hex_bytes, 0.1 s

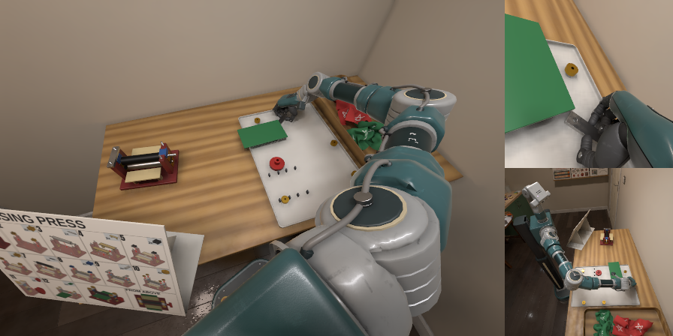R 136 581 620, 0 100 0, -84 0 55, 7, tips 18 31 106, 18 62 107, 7 44 68, -9 40 61, -21 40 55. Base. Head -36 58. Camera 1381, 0 85 53, 100 0 0

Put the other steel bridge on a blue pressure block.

800800800800800800FFF8008008008008008008008007E780180C7E97FC8017EA800800800800800
